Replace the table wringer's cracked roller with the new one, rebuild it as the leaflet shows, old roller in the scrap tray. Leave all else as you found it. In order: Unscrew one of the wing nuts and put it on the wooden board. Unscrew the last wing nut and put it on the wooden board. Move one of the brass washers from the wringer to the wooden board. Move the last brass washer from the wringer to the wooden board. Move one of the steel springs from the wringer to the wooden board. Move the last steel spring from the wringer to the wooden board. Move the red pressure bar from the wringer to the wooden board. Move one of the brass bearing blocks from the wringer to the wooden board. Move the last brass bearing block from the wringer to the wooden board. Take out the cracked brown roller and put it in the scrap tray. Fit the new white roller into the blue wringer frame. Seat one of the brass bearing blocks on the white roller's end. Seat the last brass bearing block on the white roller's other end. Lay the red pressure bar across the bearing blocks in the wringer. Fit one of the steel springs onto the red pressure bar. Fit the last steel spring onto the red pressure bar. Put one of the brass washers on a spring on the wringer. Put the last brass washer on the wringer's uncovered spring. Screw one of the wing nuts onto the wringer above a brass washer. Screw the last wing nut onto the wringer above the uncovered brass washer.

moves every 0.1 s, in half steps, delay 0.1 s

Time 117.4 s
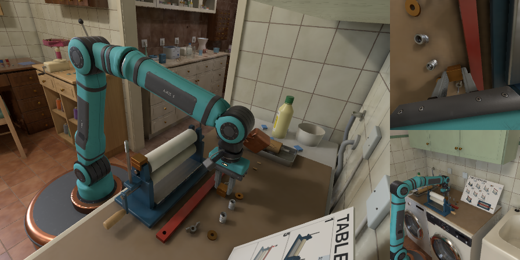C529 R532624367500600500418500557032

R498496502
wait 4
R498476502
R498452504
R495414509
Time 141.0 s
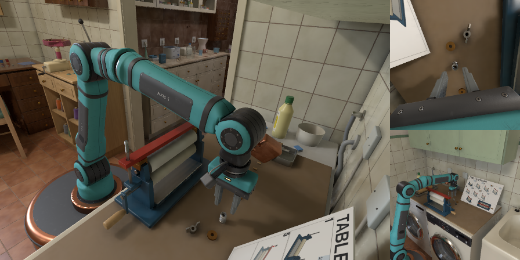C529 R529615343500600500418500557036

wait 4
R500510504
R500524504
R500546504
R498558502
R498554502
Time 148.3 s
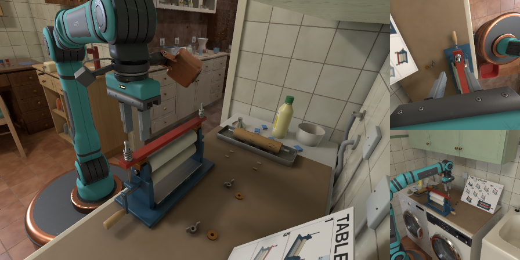C529 R477566351500600500418500557043

R641506549
R641520549
R634544542
R627566535
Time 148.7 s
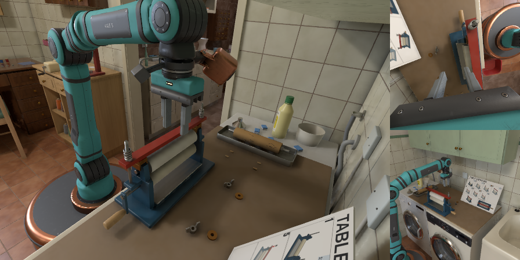C529 R500567358499600500418500557043

R612590525
R602606520
R595616515
R593618515
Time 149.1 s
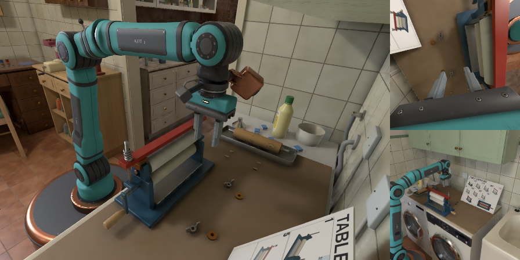C529 R518581362499600500418500557043

R591620515
R591618515
R591618513
R589614512
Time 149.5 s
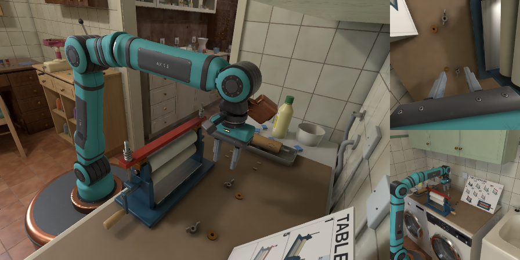C529 R532600364499600500418500557043

R575598511
R559578511
R535546508
hold
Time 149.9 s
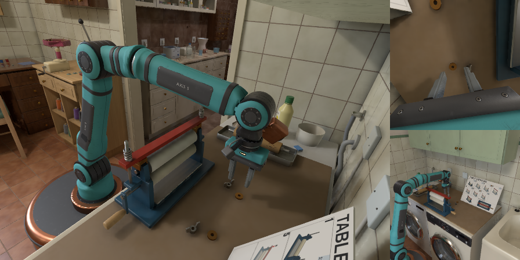C529 R544616366499600500418500557043

hold
hold
hold
R500510502
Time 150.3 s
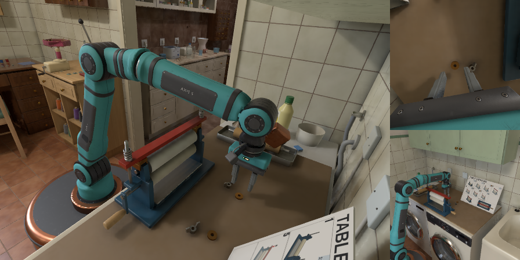C529 R546618366500600500418500557043

R500526502
R500546502
R498558502
R498556502
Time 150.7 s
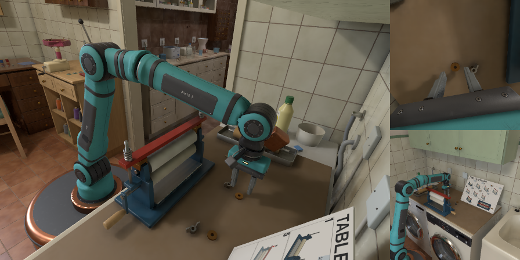C529 R546624366500600500418500557043

R498544502
R500526502
hold
hold
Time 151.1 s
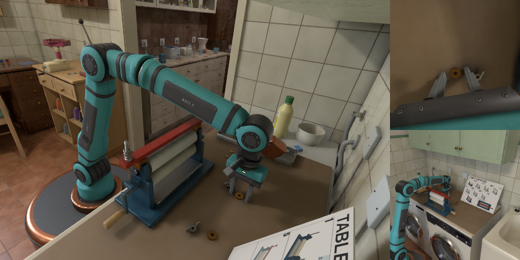C529 R546630366500600500418500557043

R498496502500500500460
R498496502500500500460
R498496502500500500460
R498498502500500500476
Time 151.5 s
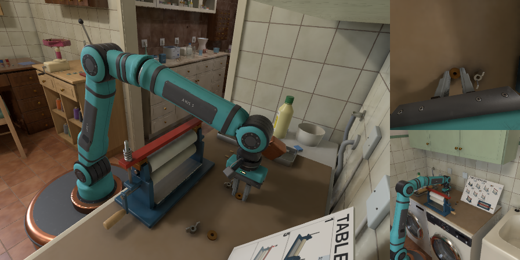C529 R546630366500600500418500557024

hold
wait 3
R500476502
R498452504
R495414507
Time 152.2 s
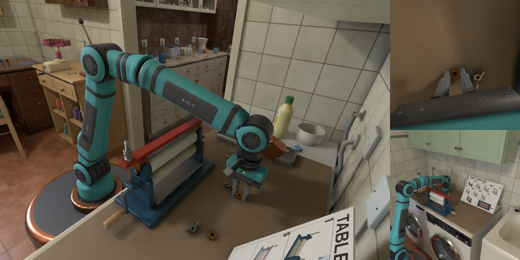C529 R546628366500600500418500557024

R486386516
R476370529
R465364544
R455366555
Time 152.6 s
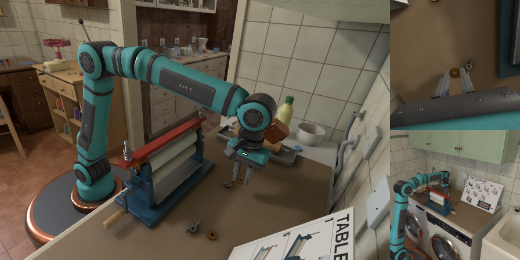C529 R543609370500600500418500557024

R451370559
R449370560
R449372560
R451370561
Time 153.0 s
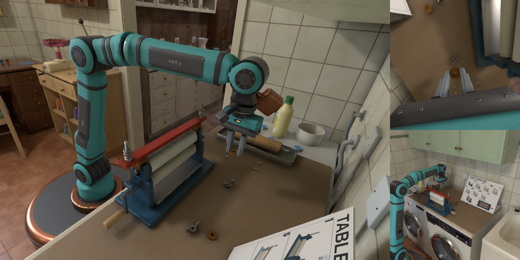C529 R535589378500600500418500557024

R450372563
R445378570
R440390582
R432412597
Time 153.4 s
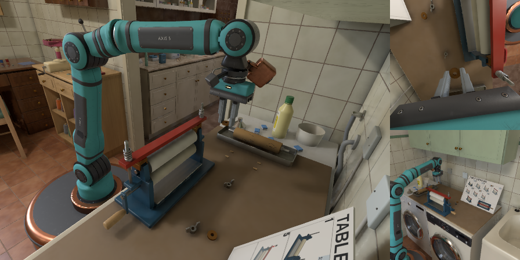C529 R527570389500600500418500557024

R429438610
R428468616
R430492615
R448516587
